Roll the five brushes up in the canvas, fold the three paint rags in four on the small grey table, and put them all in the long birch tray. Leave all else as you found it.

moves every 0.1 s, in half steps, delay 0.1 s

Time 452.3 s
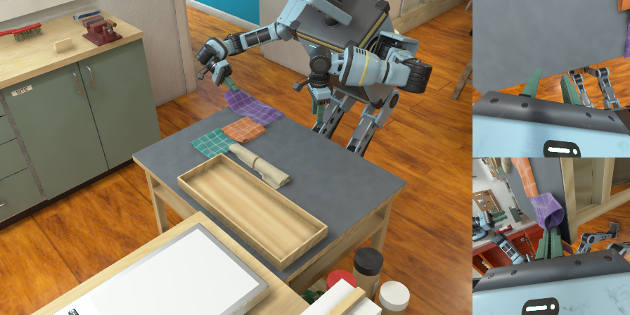C539 R485750677556551435466586538003e481746782 L558731591500600500481500598040e633693587

R513476485524500520500
R513476485524500520500e479458457
R514478483525498522500
R516478482525498522500
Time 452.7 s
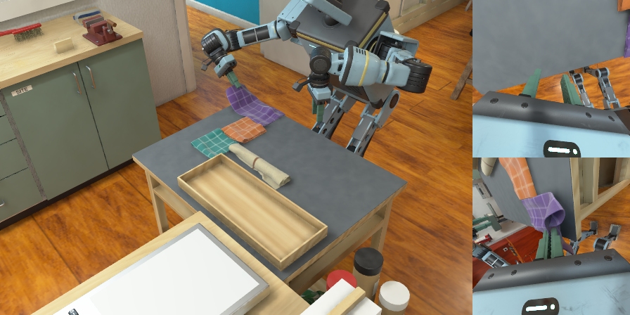C539 R487745674547570446454571553003e476738773 L558731591500600500481500598040e633693587

R517480479524500520500
R517482479524500520500
R520486476525500522500
R524488474527500523500
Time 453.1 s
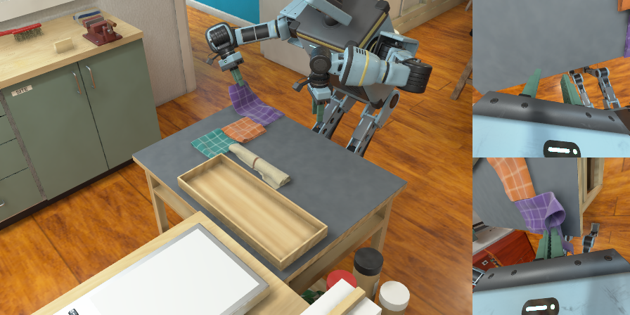C539 R491741670534585461444552564003e474730761 L558731591500600500481500598040e633693587

R527490471527500523500
R528490468526500524500e508444422
R529492466525500522500e512434427
R529494466524500520500e517434434
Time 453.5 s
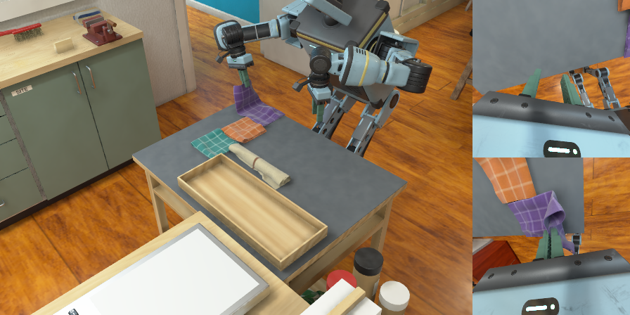C539 R497739664518596479437528572003e475720744 L558731591500600500481500598040e633693587

R529500468521500517500e521438438
R529504468517500514500e524448444
R529508468516500513500e526456445
R529508468514500511500e531458445
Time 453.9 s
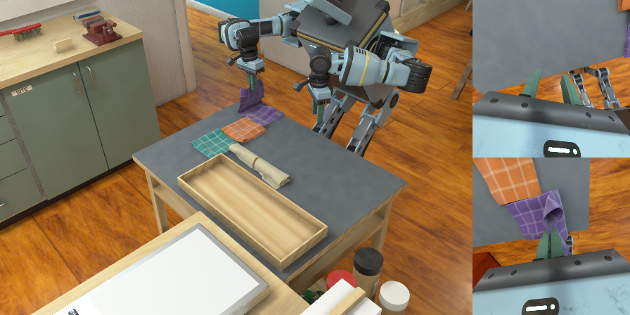C539 R503738657504600495435507575003e479707731 L559731591500600500481500598040e633693587

R528508468514498511500e532462449 L500498500
R526512469514498511500e536466447
R523518473515500513500e537476449
R520520476515500513500e538480451
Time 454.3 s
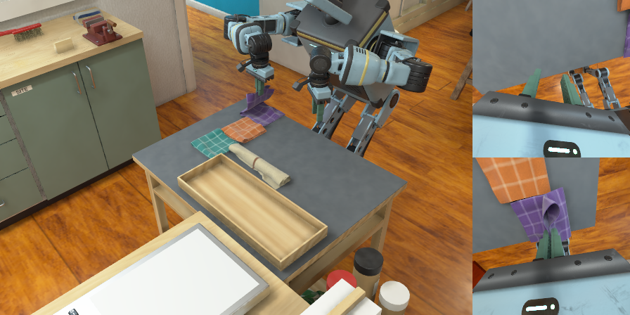C539 R510741649494600507434491575003e489697716 L559731591500600500481500598040e633693587

R521522478515500513500e540480452
R520528480515500513500e541486454
R516530482514500511500e540490456
R513528484511500510500e534498463
